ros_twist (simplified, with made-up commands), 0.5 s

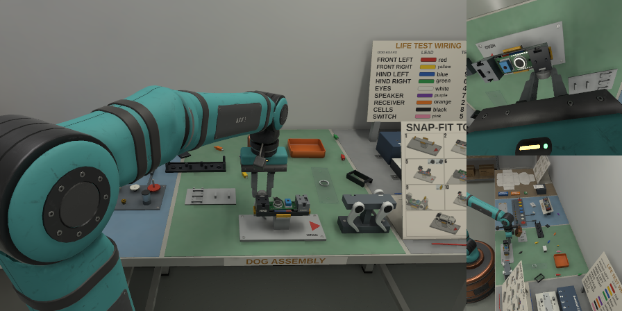R 526 -109 98, -1 0 -100, -31 95 0, 26. Camera -208 -238 616, 84 24 -48, 27 -96 0

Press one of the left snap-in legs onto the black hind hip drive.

twist: {linear: {x: 0.001, y: 0.000, z: -0.015}, angular: {x: 0.00, y: 0.00, z: 0.00}}
gripper: {position: 0.017}
